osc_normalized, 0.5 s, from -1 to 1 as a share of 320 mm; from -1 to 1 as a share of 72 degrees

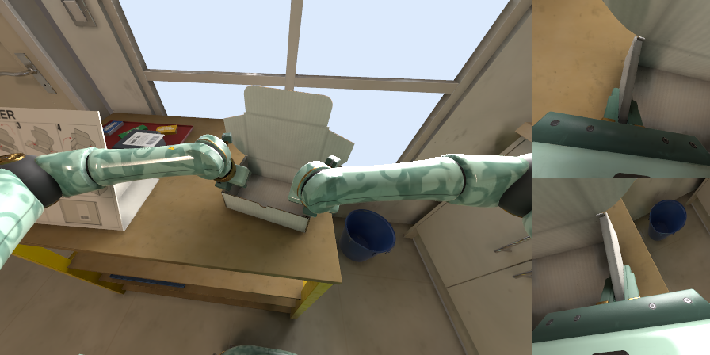R 516 -85 828, 48 -12 -87, -24 -97 0, 10. L 570 138 828, 48 -11 -87, -24 -97 -1, 9. Base. Camera 200 9 1251, 68 8 -73, 11 -99 0

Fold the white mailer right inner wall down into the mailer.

[0.002, 0.069, 0.002, 0.002, 0.001, -0.085, 0.61, 0.077, 0.051, 0.002, -0.003, 0.001, -0.084, 0.60, 0.000, 0.000, 0.000]
